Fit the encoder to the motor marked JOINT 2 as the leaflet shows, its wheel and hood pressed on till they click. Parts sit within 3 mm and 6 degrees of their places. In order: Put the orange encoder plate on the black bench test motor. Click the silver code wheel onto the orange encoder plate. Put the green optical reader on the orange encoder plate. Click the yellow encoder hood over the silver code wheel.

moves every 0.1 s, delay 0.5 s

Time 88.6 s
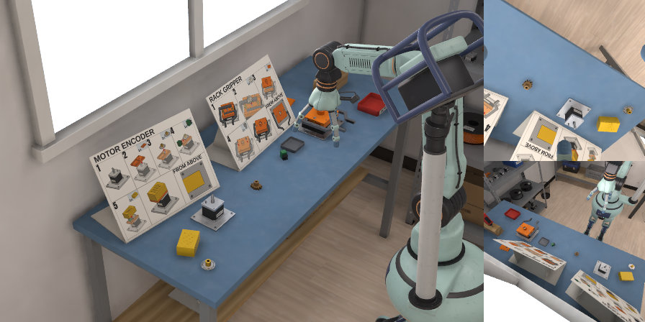C536 R564787687500600499443499418142t500418647i571541647m429541647e629711630

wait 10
B501499500
B503496500
B506492500
B509488500
B511485500
B514481500
B517478500
B519475500
B521472500
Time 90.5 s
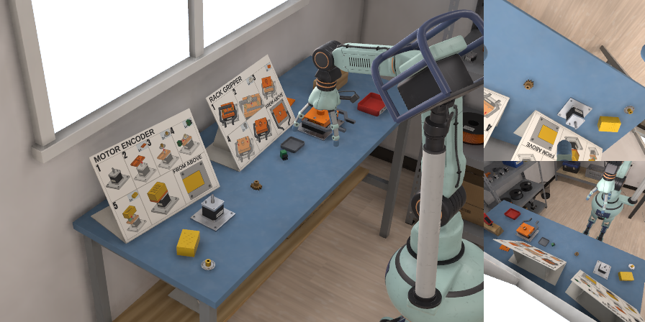C536 R563787689500600499443499418142t500418647i571541647m429541647e629711632

B523469499
B525467499
B526466500
B527464500
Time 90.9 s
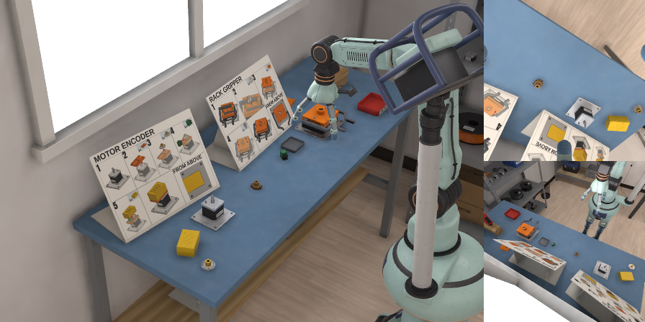C536 R563787699500600499443499418142t500418647i571541647m429541647e628711642

B528463500
B529462500
B529461500
B529461499
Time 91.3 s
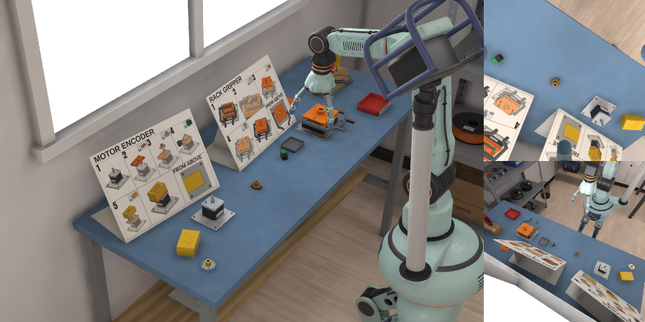C536 R563787716500600499443499418142t500418647i571541647m429541647e627711659

B528463499
B527464500
B527464500
B526466500
